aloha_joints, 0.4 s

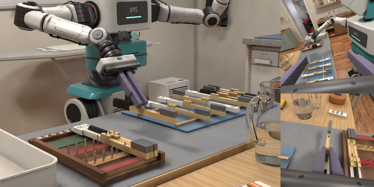R joints 106 78 -119 96 -121 37 47, 603 -504 120, 72 -12 -68, -17 -99 0, 12. L joints 73 51 -16 86 -43 106 -41, 383 221 466, -12 -92 -38, -97 18 -13, 128. Torso joints 310. Base. Camera 1412 -1457 423, -63 74 -22, 77 64 -3
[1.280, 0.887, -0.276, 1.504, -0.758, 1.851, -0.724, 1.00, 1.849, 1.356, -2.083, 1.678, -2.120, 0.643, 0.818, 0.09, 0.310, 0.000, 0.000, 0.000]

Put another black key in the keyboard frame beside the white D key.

[1.280, 0.887, -0.276, 1.504, -0.758, 1.851, -0.725, 1.00, 1.793, 1.365, -2.046, 1.347, -1.658, 0.517, 0.251, 0.00, 0.311, 0.000, 0.000, 0.000]
